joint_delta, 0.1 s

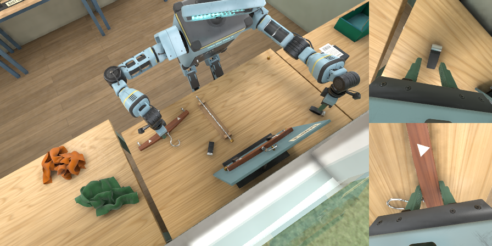R joints 71 90 -45 111 -92 85 -81, 400 -501 12, 1 0 -100, -98 -22 -1, 41. L joints 108 17 -36 37 41 -108 -146, 692 318 62, -1 0 -100, 46 -89 -1, 44. Torso joints 357. Base. Camera 918 -468 1074, -43 9 -90, 44 89 -12

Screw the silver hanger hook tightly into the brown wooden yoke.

R499496498494503504496513 L499500500503500499501500 B500500500
